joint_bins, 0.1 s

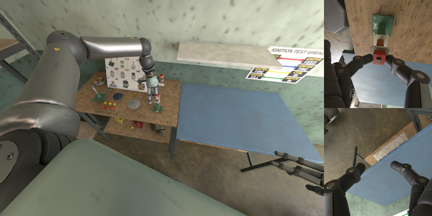R joints 13 126 -31 138 -43 9 62, 350 -420 1052, 20 9 -98, 35 92 15, 46, tips 0 -32 145, 23 103 129, 0 31 147, -23 103 129. L joints 102 43 -114 83 -68 21 -36, 594 269 989, -2 -22 -97, 98 21 -7, 20, tips 0 22 143, 23 -86 142, 0 -16 145, -23 -78 145. Torso joints 798. Base. Head 23 52. Camera 124 29 1517, 56 24 -79, 39 -92 0

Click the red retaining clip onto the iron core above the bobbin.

128 128 128 128 128 128 128 93 128 128 128 128 128 128 128 128 128 128 128 128 129 128 128 127 127 129 128 34 128 128 128 128 128 128 128 128 128 128 128 128 128 128 128 128 128 128
